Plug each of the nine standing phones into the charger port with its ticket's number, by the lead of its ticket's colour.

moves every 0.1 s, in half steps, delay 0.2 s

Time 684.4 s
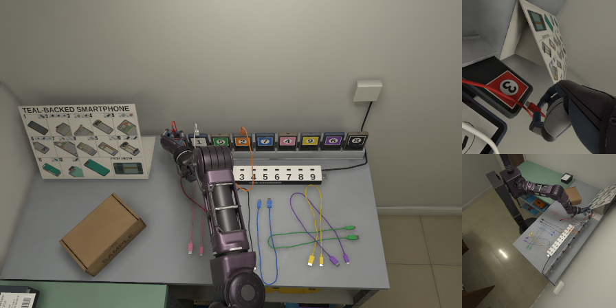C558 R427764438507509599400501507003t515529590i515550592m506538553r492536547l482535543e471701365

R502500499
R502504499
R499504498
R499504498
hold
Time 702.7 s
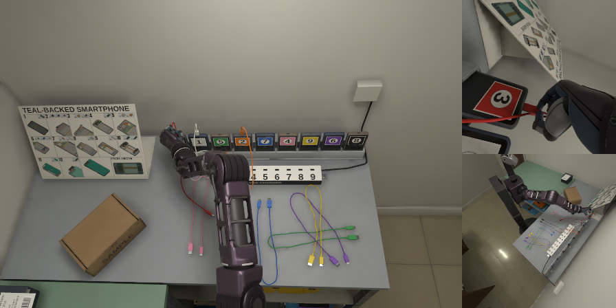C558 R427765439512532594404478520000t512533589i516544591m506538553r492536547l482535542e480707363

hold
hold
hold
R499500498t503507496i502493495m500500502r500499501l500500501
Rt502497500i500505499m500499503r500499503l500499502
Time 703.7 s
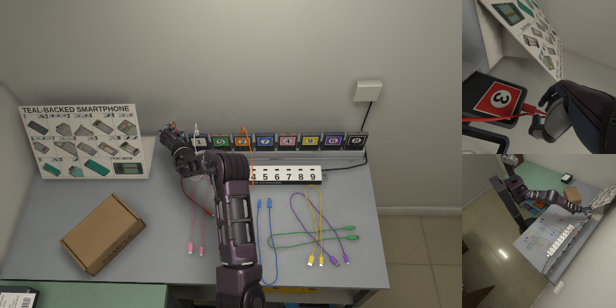C558 R427765439512533594404479520011t514523591i514556592m506536559r492534553l482532548e481706362

Rt500502500r500500502l500500501
R499496490e495494497
R497490476e494482494
R494484447497494497500e502466487
R493480416492486494500e516448478
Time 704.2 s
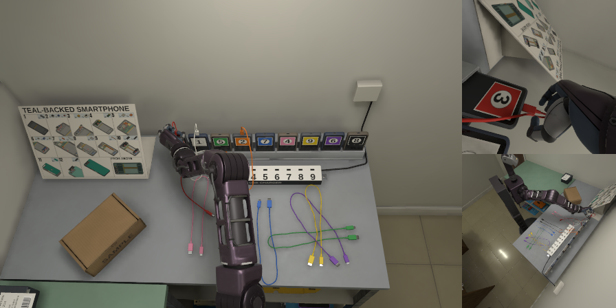C558 R427765438512533594404479520013t514521591i514557592m506536562r492534555l482533550e480705362

R496482392486474488500e528436468
R498486379478462484500e541432462
R511504386473454479500
R528526408470450478500
R545548428470448478500
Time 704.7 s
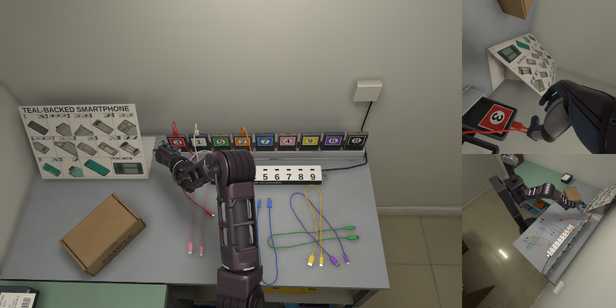C558 R425761419500540591401487506013t514522591i514557592m506536562r492534555l482533550e484692356

R553558442468448478500
R550556451473454479500e621572507
R541546464480466481500
R530536474485474486500
R522530476486478488500
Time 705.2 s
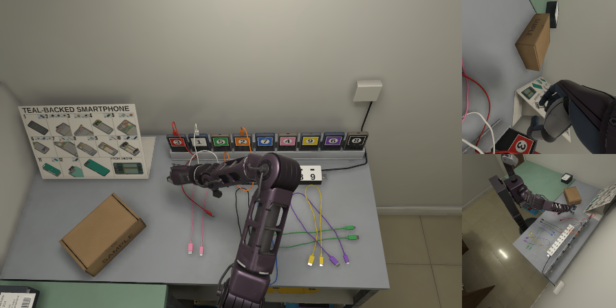C558 R435773400473564572407501464013t514522591i514557592m506536562r492534555l482533550e510697355

R521532475486476488500e558594499
R533540465481468485500e539578496
R542552454475456480500
R549558447471450480500
R551562449470450478500
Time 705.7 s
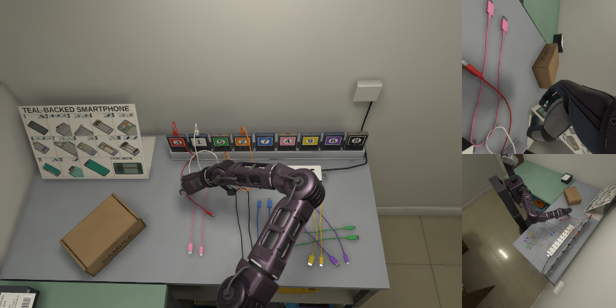C558 R442783392467577555418505443013t514522591i514557592m506536562r492534555l482533550e527718354

R545564455473456481500
R537566464478464484500
R522560476486478490500
R509548489494490494500
R503528495
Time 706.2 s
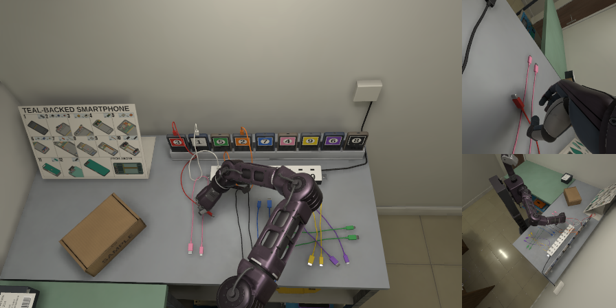C558 R453799381465590524445500417013t514522591i514557592m506536562r492534555l482533550e527727356

hold
hold
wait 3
R498500501
hold
R496500499
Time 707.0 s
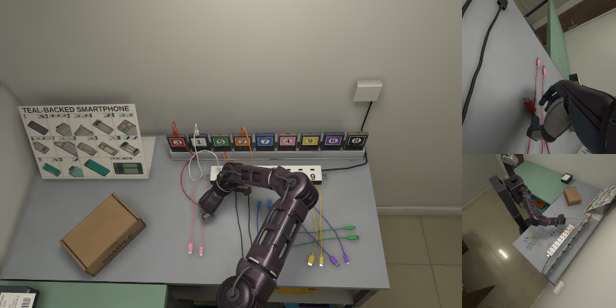C558 R454804380466591522447500415013t514522591i514557592m506536562r492534555l482533550e524729357

hold
hold
hold
R496500495500504500500t500504499i500496500
R493500492500508500500t500503499i501496499
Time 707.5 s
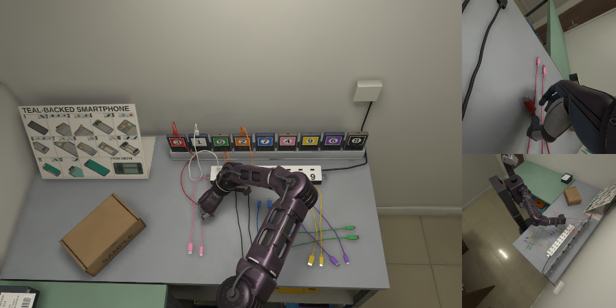C558 R454804380466591522447500415013t514522591i514557592m506536562r492534555l482533550e524729358

R493506492500508500500t500503500i500497500
R494514494500506500500t500503499i501496499
R496520495t500501500i500500501
R497520497t500503498i501496498m500500499l500500499
R498518499t500499500i500501500m499500500l500501500
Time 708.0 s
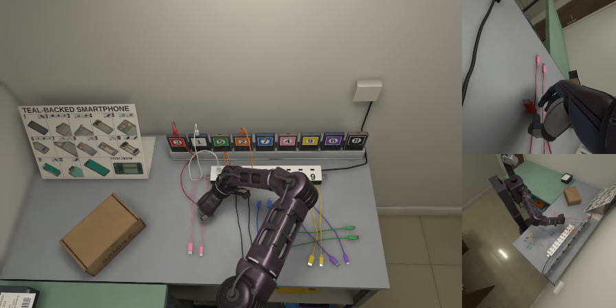C558 R453806379467591523443500418006t515526590i515552591m506536562r492534555l482533550e524729358

R499518498t500499501l500500501
Ri499502501m500500501l500500501
R499504498
hold
R498500499t500499500
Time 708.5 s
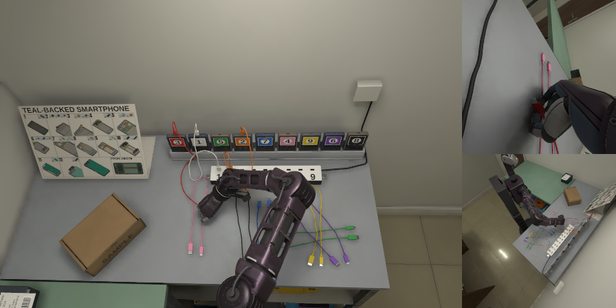C558 R453810379467591523443500418006t514526590i515553591m505536562r492534555l482533550e522730359

hold
Rt500505500i500496500
Rt500505500
Ri500496500
Rt500502500i500496500
Rt500502500i500496500
Rt500498500i500499500
Rt500501498i500498498m500500499l500500499
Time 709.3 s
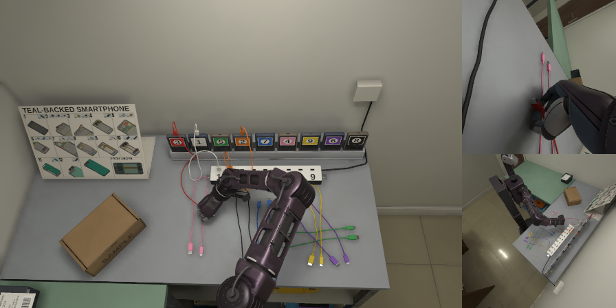C558 R453810379467591523443500418000t514530590i515549591m505536562r492534555l482533550e522730359

Rt501505497i501495497m500500497r500500497l501500498
Rt501507496i501494497
Rt501503499i501497499m500500497l501500498
Ri500498500m500500497r500500498l500500498
Rr500500498l500500498
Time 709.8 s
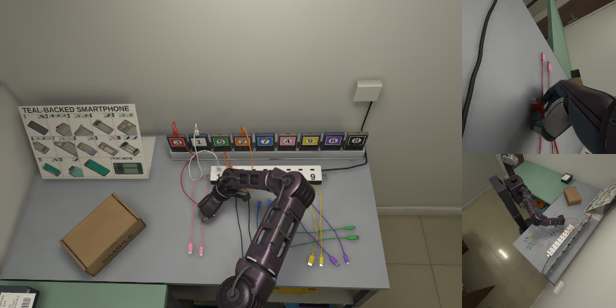C558 R453810379467591523443500418000t515530590i516548591m505536560r492534553l483533549e522730359

R499496498t500502499m500500498r500500498l500500498
R498490499t500503499m500501498
R498482499
R499474498
R499468498i500497498r499501499l500501499e516496491
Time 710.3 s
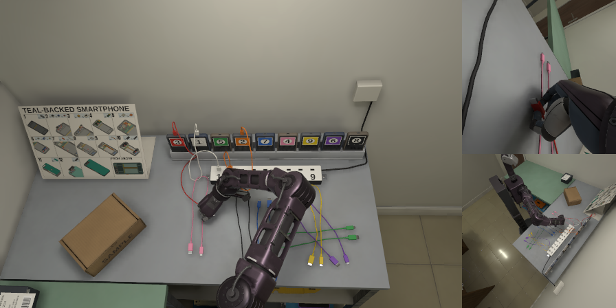C558 R453809379467591523443500418000t515530590i515548591m506537556r492534550l482533546e523730358

R499470498
R498476499
R499488498
hold
hold
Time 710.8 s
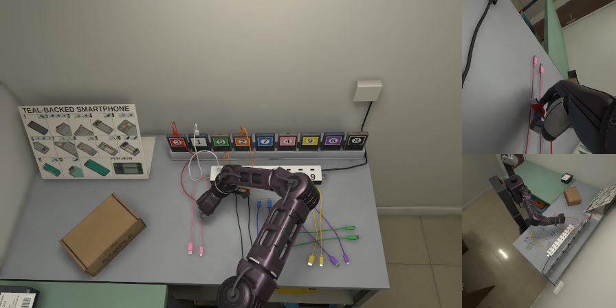C558 R453803379467591523443500418000t515531590i515548591m506537556r491535549l482534545e525729357

R502488493500504500500
R506478486500510500500
R513470475500520500500
R518470469500526500500
R522478464500530500500
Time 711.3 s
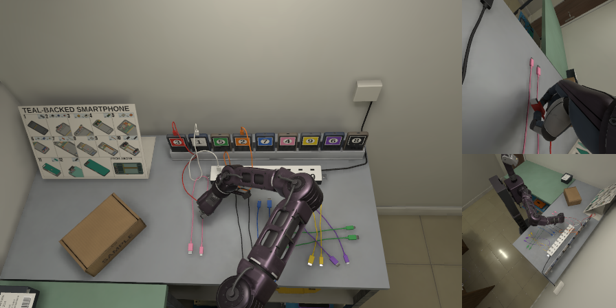C558 R454800377468591525439500421000t515530590i515548591m506537556r491535549l482534545e527727356

R525488459500534500500
R526498456500536500500
R526504456500534500500t501504499i501496498r500501500
R522520462500530500500i501495498m500500499r500501499l500501499
R517534468500526500500t501505498m500500498
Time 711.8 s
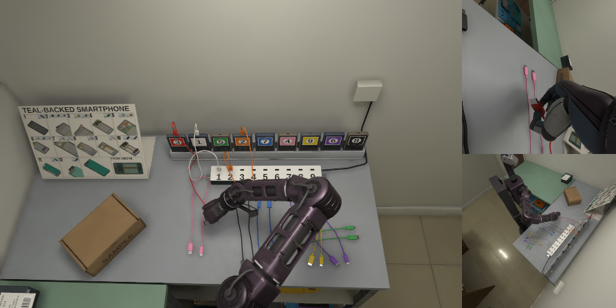C558 R460796369476591533420500440000t515531590i515548591m506537556r491535549l482534545e536718348

R509540481500516500500t500506497i501494497r500501498l500501499
R503536491i501493496l500500499
R499522496i501494496m500501499l500500499
Rt501504499i501496498
Rt501503499i501497498
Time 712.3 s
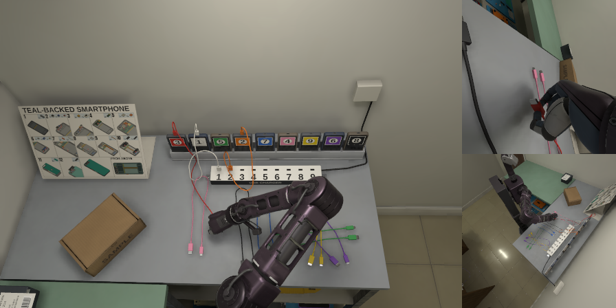C558 R464804364481591536412500453000t514531590i515547591m506537554r491536547l482535544e536715347

Rm500499501r500500501l501500501
R498500499m500499502
R498506499r500499502
R498514499
R498520499
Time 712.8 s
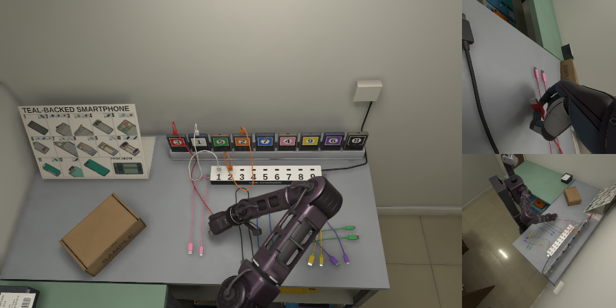C558 R464805363481591536412500453000t515530590i516547591m506537554r492536548l482535544e536716347

R498524499
R499520498
hold
hold
R498500499
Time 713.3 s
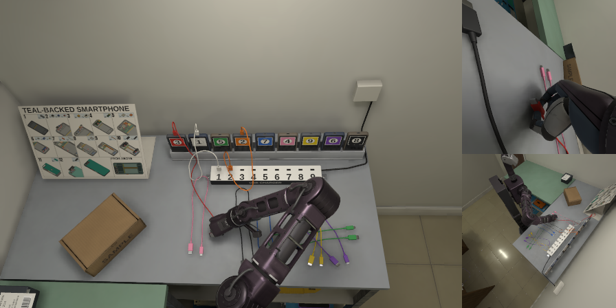C558 R464809363481591536412500453000t515530590i516547591m506537555r492535549l482535544e535720349

hold
Rt500502499i500498499
Rt500501500i500499500
Rt500499500i500501500
Rt500497500i500503500
Rt500495500i500505500
Rt500491500i499509500m500499503r500499502l500499502
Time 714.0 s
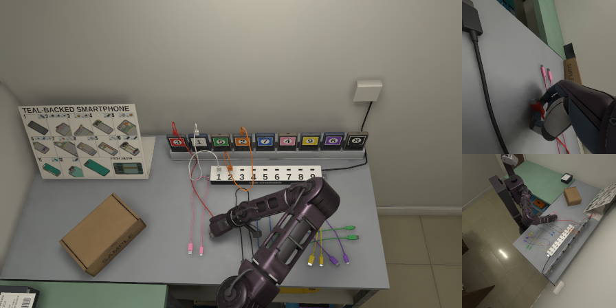C558 R463810363481591536412500453000t515530591i516548592m506537555r492535549l482535544e535720349

Rt500494500i499507500m500500505r500498503l500499503
Ri499504500m500500505r500498503l500500503
Rm500500504r500499502l500500502
Rr500500502
Rm500500502l500500501
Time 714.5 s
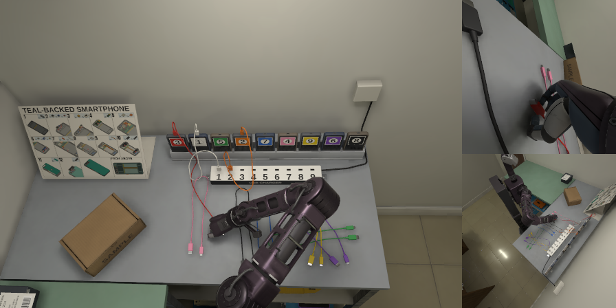C558 R464810363481591536412500453013t515522591i515557591m506537559r492533552l482534547e535720349

Rl500500501
Rr500500501
Rr500501502l501499502
R498494499
R498484499l500499501
R499470498
R499460498
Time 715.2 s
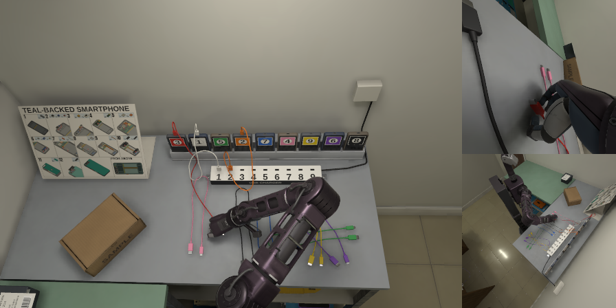C558 R463809363481591536412500453013t515522591i515557591m505537562r492534556l482533550e535720349

R498456499
R498464499
R498476499
hold
hold
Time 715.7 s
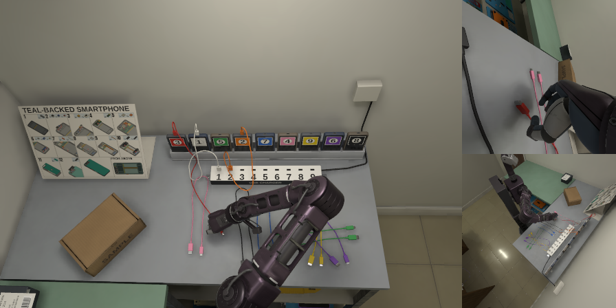C558 R464800363481591536412500453013t515522591i515557591m505537562r492534556l482533550e536713346

hold
R498498499495502497500e502504499
R498498499490504495500
R498498501481506491500
R500498500473506487500
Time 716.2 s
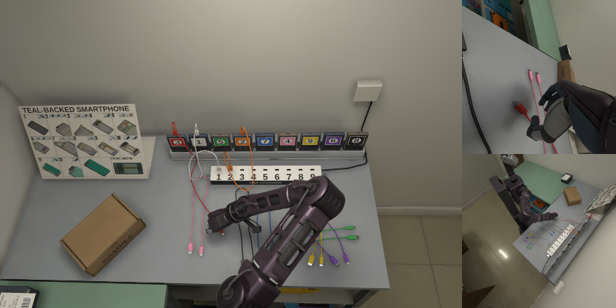C558 R464799363482592534412500453013t515522591i515557591m505537562r492534556l482533550e536713345

R500500500467506487500
R500504500464506486500
R498506501464508486500
R498506501464508484500
R500506500464508484500
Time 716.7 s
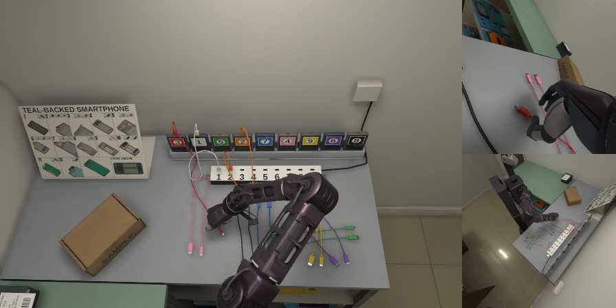C558 R464800363493599511409498458013t515522591i515557591m505537562r492534556l482533550e533713348

R500504500464508486500
R500506500464508486500
R500506500464508486500
R501508502464508484500
R501508502464506484500
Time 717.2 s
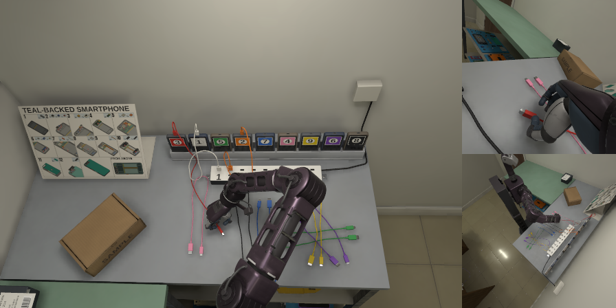C558 R465801362504598480406497465013t515522591i515557591m505537562r492534556l482533550e527716354

R500510500466506485500
R500510500469506487500
R499510498476506489500
R499508498483504493500
R499506498493502496500
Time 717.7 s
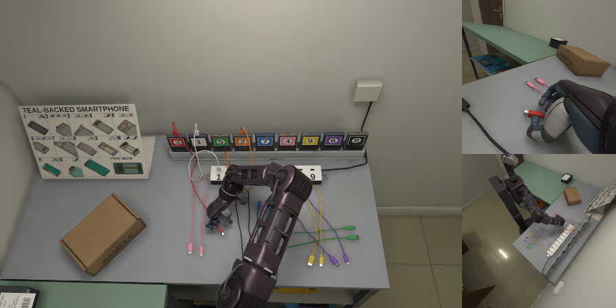C558 R466803362514587453404499471013t515522591i515557591m505537562r492534556l482533550e520722359

hold
hold
R499498498500500500500
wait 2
R500500500500496500500
R500500500500490500500
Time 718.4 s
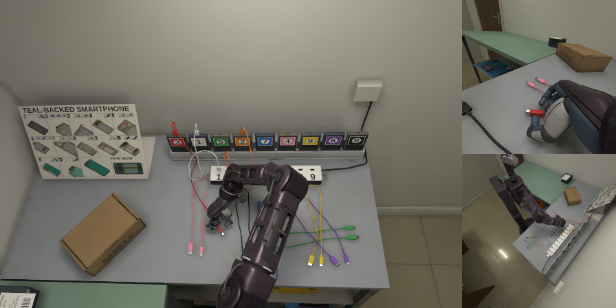C558 R466804362515584448404500472013t515522591i515557591m505537562r492534556l482533550e517724361

R500500500500484500500
R502500499500482500500
R504500499500482500500
R504498499500482500500
R502498499500482500500
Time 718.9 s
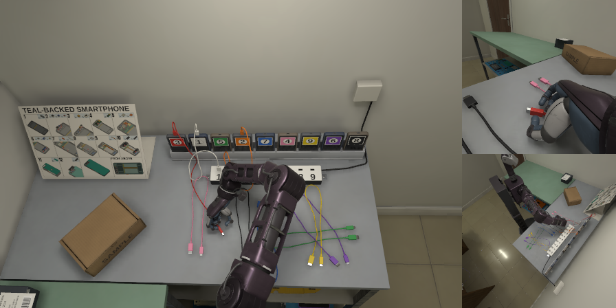C558 R467804362520584449407500463013t515522591i515557591m505537562r492534556l482533550e516726361

R502500499500482500500
R502502499500484500500
R502504499500486500500
R502508499500490500500
R504512501
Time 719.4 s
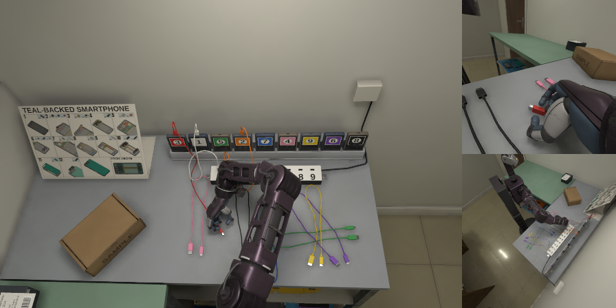C558 R468804363527584453414500450013t515522591i515557591m505537562r492534556l482533550e513728363

R509510503
R512504507
R515504508t499500500
R515506508
R513508509i499501501
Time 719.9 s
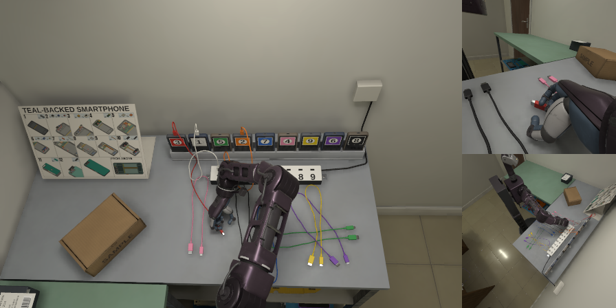C558 R470806364528584453415499447013t515522591i515557591m505537562r492534556l482533550e512729363

R510506505
R498496499
R486484494
R476480491
R474486489
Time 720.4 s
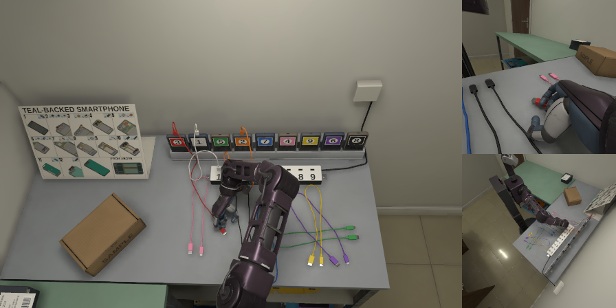C558 R472807365529584453415499447013t514522590i514557592m506537562r492534556l482533550e512729363

R481492491
hold
hold
hold
hold
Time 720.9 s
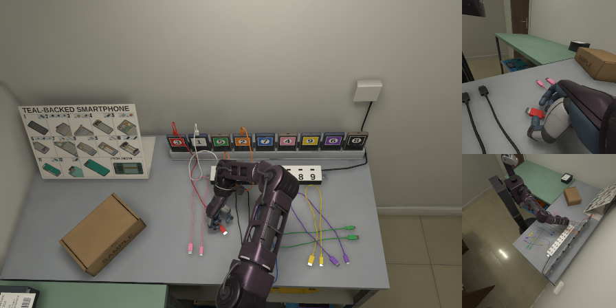C558 R468804364529584454415500447013t514522590i514557592m506537562r492534556l482533550e512729363

hold
R495506497502496499500
R492514494502494499500
R489524493500492500500
R492528494500494500500
R494526495
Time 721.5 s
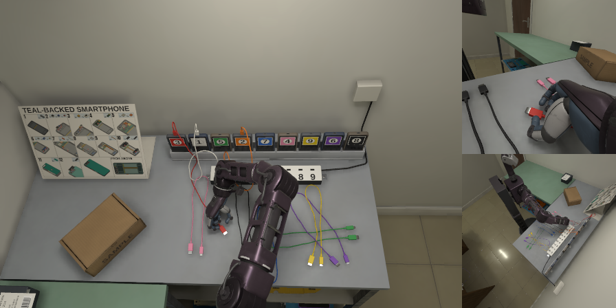C558 R467805364529584454416500446013t514522590i514557592m506537562r492534556l482533550e511730363

R497520497502498499500
hold
R499506498
hold
hold
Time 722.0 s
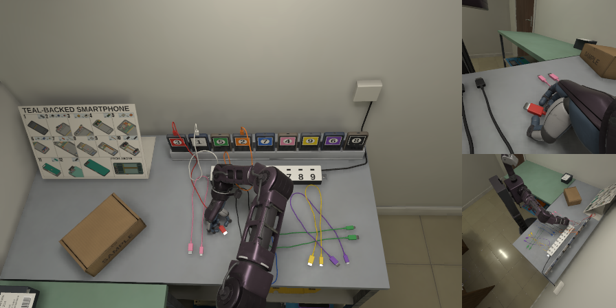C558 R466810363531584456418500443013t514522590i514557591m506537562r492534556l482533550e508733364

R499502498t500505501i501496501
R499498498
Rt500504500i500496500
R499498498i500495500
R499488498t499501500i500495500
R499476498t499498499i500499499
